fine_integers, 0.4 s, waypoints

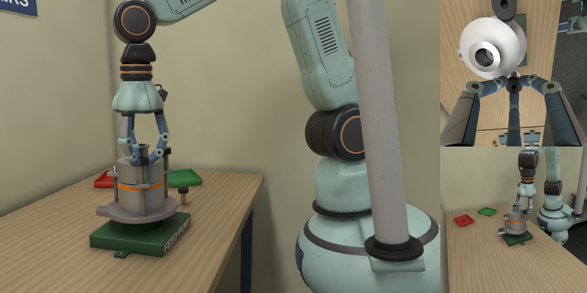R 347 206 198, -1 0 -100, -81 58 0, 22, tips 0 -19 147, 18 9 146, -16 10 147. Base. Camera 26 799 356, 25 -95 -20, -97 -26 0
34714,20623,19837,14348,-27868,18,2242,0,-1915,14661,1753,875,14646,-1575,1043,14682,0,0,0

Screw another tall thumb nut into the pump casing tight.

34682,20679,19815,-232,-31354,125,722,0,-228,13875,-434,-28,13450,528,-351,13384,-6,22,5
